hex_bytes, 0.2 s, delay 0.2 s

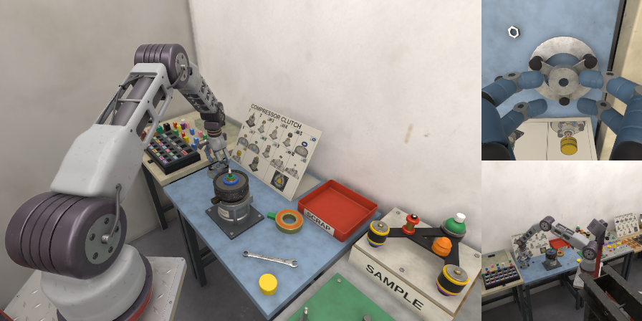R -138 658 950, -1 100 1, -61 -1 79, 36, tips 19 -26 130, 18 26 131, -18 25 131, -18 -26 130. Base. Camera 709, -3 56 83, 100 6 0

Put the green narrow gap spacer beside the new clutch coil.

88E6A9636800800800BE87FE80D7F48007FB7FD800800800800809804800800800
